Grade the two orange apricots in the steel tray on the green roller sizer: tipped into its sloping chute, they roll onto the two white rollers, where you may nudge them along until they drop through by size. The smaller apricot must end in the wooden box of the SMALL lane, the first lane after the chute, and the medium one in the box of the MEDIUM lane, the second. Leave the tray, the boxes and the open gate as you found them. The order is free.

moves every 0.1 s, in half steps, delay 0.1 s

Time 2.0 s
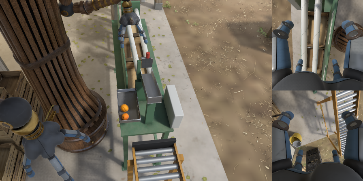C551 R435683323517599497553488416195t500390679i609500679m500609679r391500679e323622357 L500717538515594469442483420195t500610679i610500679m500390679r390500679e391683572

Li529500483r471500483
Li523500484r477500484
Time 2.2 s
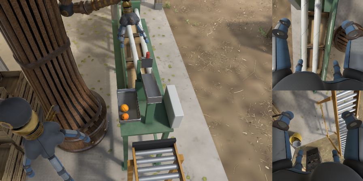C551 R435683323517599497553488416195t500390679i609500679m500609679r391500679e323622357 L500717538515594469442483420195t500610679i622500674m500390679r378500674e391683572

Li513500490r487500490
Li506500495r494500495
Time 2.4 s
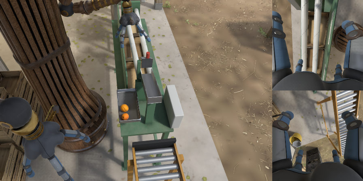C551 R435683323517599497553488416195t500390679i609500679m500609679r391500679e323622357 L500717538515594469442483420195t500610679i640500663m500390679r360500663e391683572

Li505500496r495500496
Li503500497m500501500r497500497
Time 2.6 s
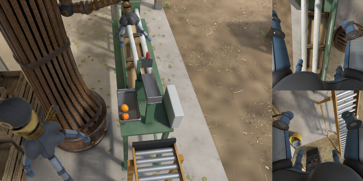C551 R435683323517599497553488416195t500390679i609500679m500609679r391500679e323622357 L500717538515594469442483420195t500610679i643500660m500390679r357500660e391683572

R502514514 L490504490t500494500m500506500
R503534531498500498500 L471504469498502502500t500488500m500512500
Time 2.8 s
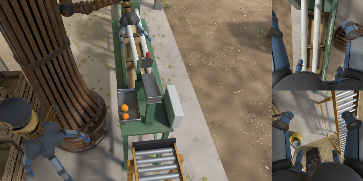C551 R435683323517599497553488416195t500390679i609500679m500609679r391500679e323622357 L500717538515594469442483420195t500610679i645500658m500390679r355500658e391683572

R504556547497500493500 L454502449t500488500m500512500
R504570560497500491500e482550531 L442502437498502502500t500491500m500511500
